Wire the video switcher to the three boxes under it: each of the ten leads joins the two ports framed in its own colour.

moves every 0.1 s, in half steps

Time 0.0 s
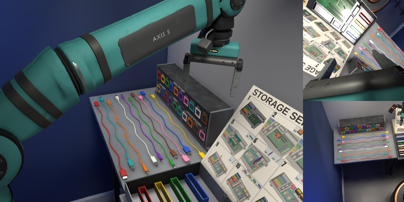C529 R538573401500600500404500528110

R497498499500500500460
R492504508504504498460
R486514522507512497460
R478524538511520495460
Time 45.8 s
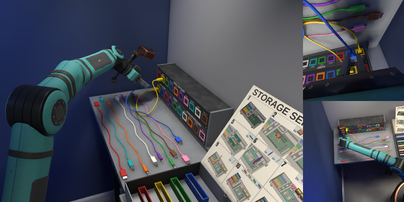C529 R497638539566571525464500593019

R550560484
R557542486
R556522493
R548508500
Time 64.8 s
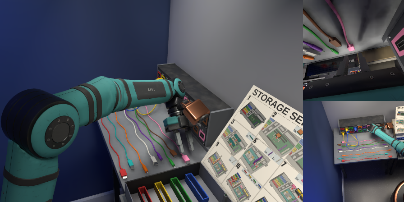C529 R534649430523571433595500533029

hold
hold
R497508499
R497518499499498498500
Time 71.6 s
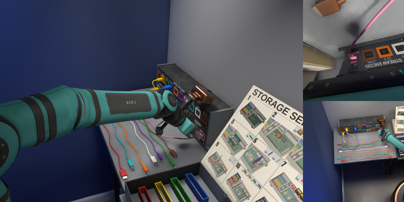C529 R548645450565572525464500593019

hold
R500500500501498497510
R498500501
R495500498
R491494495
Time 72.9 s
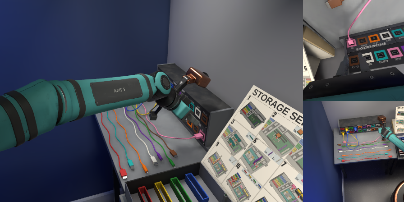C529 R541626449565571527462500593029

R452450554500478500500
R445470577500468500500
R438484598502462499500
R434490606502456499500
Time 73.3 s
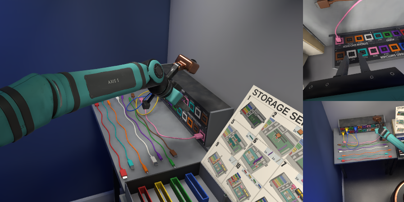C529 R532619461560571537448500585029

R432494613503454501500
R430494614501454502500
R429496617501454502500
R429494617502454499500
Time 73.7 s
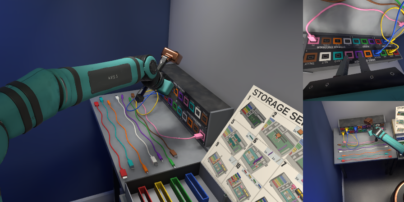C529 R521618480548571551427500568029

R429496617502452499500
R431494616503452501500
R429496615501452502500
R429496615503454501500
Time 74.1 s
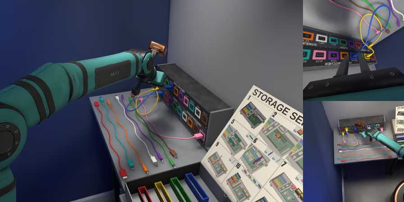C529 R510618498534571561413500549029

R429496615503454501500
R429494617503454501500
R431494616501452502500
R430496614500452500500
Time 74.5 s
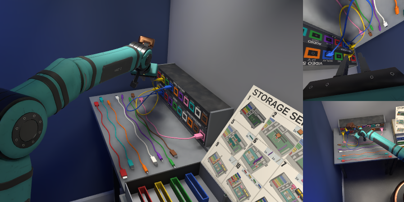C529 R497617520514571569402500520029

R430502614503452501500
R433510611503454501500
R442532605503456501500
R453558595501458502500
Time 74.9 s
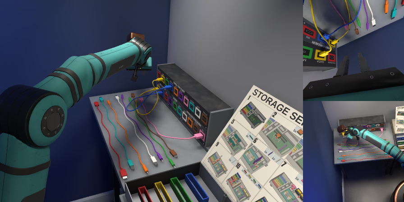C529 R486619539495571570400500493029

R472586576501464502500
R491606552501470502500
R501608532503478501500
R506602519500484500500
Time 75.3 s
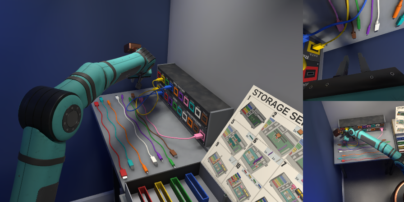C529 R483636550482571568403500474029

R508584514500488500500
R506562508500492500500
R504536505
R500514500
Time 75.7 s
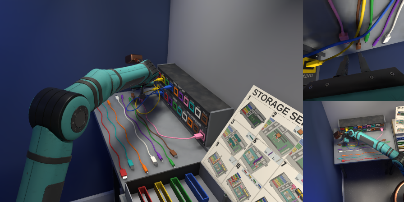C529 R484648552478571567405500469029

hold
hold
hold
R504502498500502500500
R508506499500506500500
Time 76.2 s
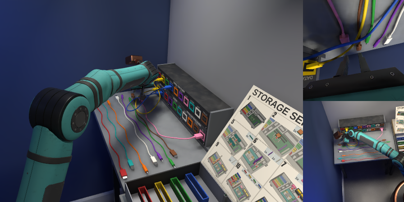C529 R484649553479571567405500470029

R512510497501510502500
R515514493501514502500
R518516486501514502500
R518516477500514500500
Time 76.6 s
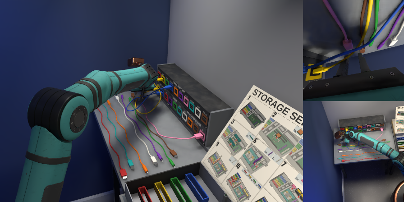C529 R487652551484571569403500477029

R518510466
R514508459
R510510458
R508514464
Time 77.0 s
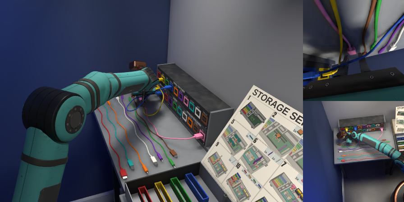C529 R489654546487571569402501480029

R506514473
R503512481
R500506489
hold
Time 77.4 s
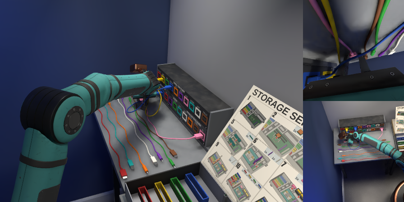C529 R490656543486571569402500480029

R498500496
hold
hold
R498500496500500500471
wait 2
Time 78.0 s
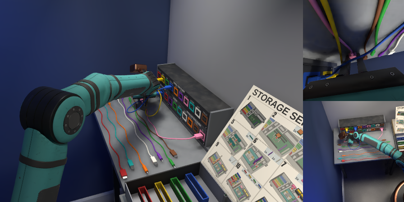C529 R490656542486570570402500480019

hold
R496494506498502501500
R493486518498506501500
R488470527500510500500
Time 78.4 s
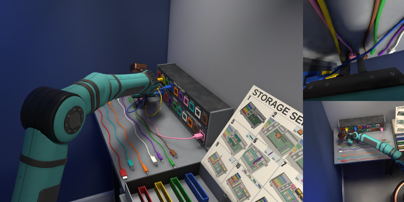C529 R489655544487571569402499482019

R485456524502516499500
R476444511502524499500
R464438492502530499500
R446440467500536500500
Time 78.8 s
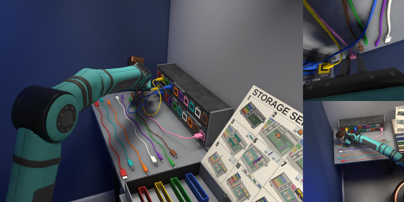C529 R485647546497571571400499496019

R428444442500540500500
R415452422499542498500
R413458407499542498500
R420466395500542500500
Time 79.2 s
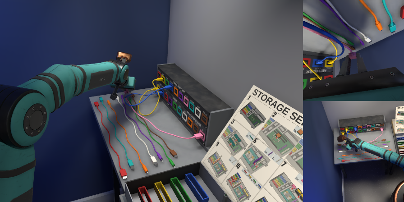C529 R471639532515571569402500521019

R433472383500544500500
R455476375500544500500
R480476371500546500500
R518474378500546500500
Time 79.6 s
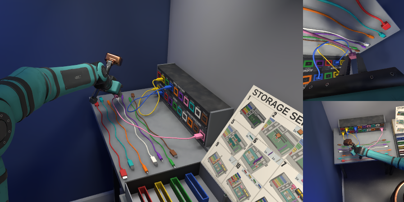C529 R464636514530570565409499542019

R556470390498548501500
R590466407498548501500
R614464423498548501500
R626462433499546498500
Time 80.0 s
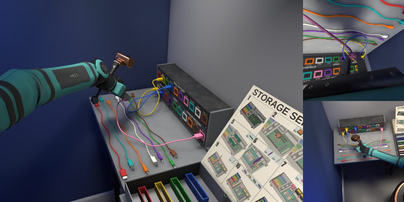C529 R478630496547571553426499568019

R632462437499544498500
R633462439499542498500
R633462439499542498500
R631466440497542499500
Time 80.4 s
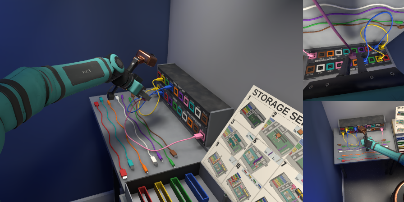C529 R501624486559571539445499584019

R626470444498540501500
R614482456500534500500
R595498473500526500500
R580518493499516498500
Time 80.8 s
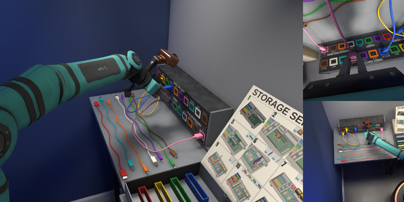C529 R517621479564571529460499592019

R572530509
R562530516
R553520516
R538506512
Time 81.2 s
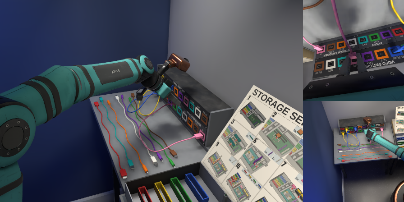C529 R530626482566571526464500593019

hold
hold
hold
R499496498
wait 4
R499496498
hold
hold
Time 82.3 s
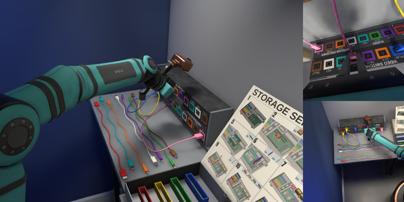C529 R532627483566571526463500593019

R502496499
R504496500
R509496500
R510496502
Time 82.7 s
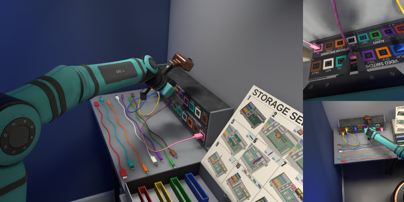C529 R533626483566571526464500593019

R510496502
R511498504
R511498504
R511496504500502500500
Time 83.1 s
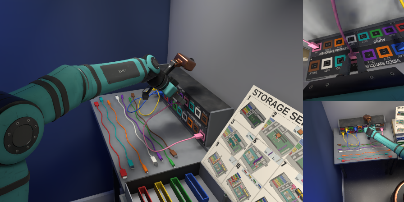C529 R534626483566571526463500593019

R512498503
R515498504
R518498505
R520498506
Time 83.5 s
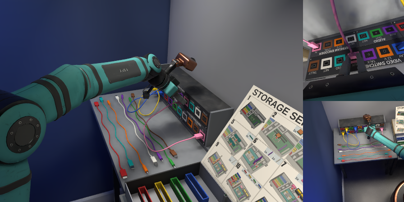C529 R535626484565572525464500593019

R523498507
R523498507
R501498497500500500500
R501498497501500497500
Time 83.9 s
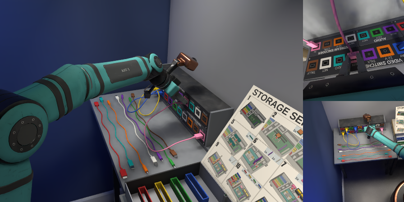C529 R536626484564572525464500593019

hold
hold
hold
hold
R501498497501500497510
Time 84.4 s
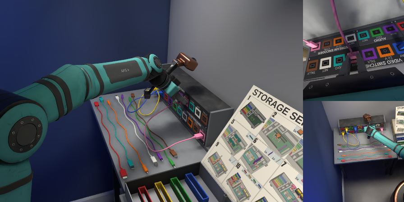C529 R536626484565572525464500593019

R501498497501500497508
R498498496
R492496497
R484486494
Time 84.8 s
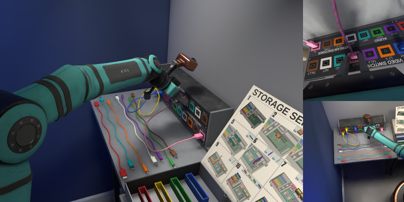C529 R536627484566571525464500593027

R476472491
R469458483500504500500
R465452476500508500500
R468456464500518500500
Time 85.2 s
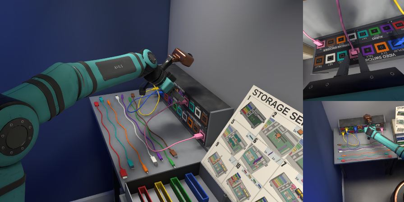C529 R531620481566571524466500594027

R475466454500528500500
R483480446500538500500
R488490444500544500500
R491496441499548498500
